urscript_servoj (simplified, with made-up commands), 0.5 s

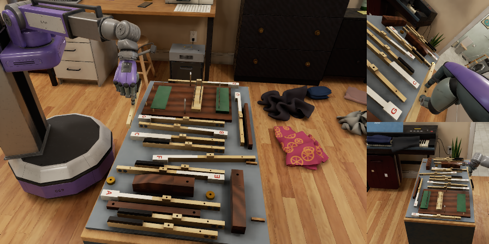R joints 46 94 145 -32 -75 61, 474 -556 141, 0 1 -100, -24 -97 -1, 3, tips 15 30 122, 16 64 122, 7 32 70, -8 29 64, -17 31 57. Torso joints 479. Base. Camera 476 -1387 663, 17 77 -61, 98 -21 0
servoj([0.7968, 1.6332, 0.145, -0.5504, -1.3057, 1.0703])
rq_move(248)
set_thumb([0.015, 0.030, 0.122])
set_index([0.016, 0.064, 0.122])
set_middle([0.007, 0.032, 0.070])
set_ring([-0.008, 0.029, 0.064])
set_little([-0.017, 0.031, 0.057])
set_torso([0.479])
set_base([0.000, 0.000, 0.0000])

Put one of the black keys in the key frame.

servoj([0.7170, 1.6485, 0.196, -0.3201, -1.1561, 0.5998])
rq_move(255)
set_thumb([0.017, 0.051, 0.114])
set_index([0.019, 0.043, 0.117])
set_ring([-0.008, 0.029, 0.063])
set_little([-0.017, 0.031, 0.058])
